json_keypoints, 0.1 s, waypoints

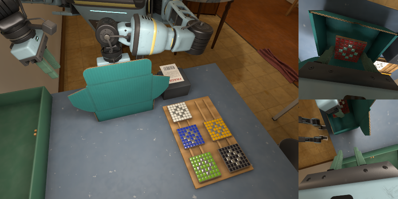R 583 -72 1031, -4 20 -98, 95 30 2, 35. L 523 106 909, 20 8 -98, -36 93 0, 81. Base. Camera 938 259 1404, -59 -5 -81, -10 99 2
{"right": {"points": [587.3, -95.8, 1148.1, 556.3, -79.9, 1030.0, 609.0, -63.5, 1031.2]}, "left": {"points": [498.8, 96.5, 1026.0, 504.1, 153.5, 909.0, 541.0, 59.2, 908.6]}, "base": [0.0, 0.0, 0.000]}

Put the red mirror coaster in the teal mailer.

{"right": {"points": [586.4, -95.1, 1147.8, 555.5, -79.2, 1029.7, 608.1, -62.8, 1030.9]}, "left": {"points": [495.9, 100.5, 992.3, 501.0, 155.3, 875.4, 537.2, 66.9, 874.6]}, "base": [0.2, 0.1, 0.000]}
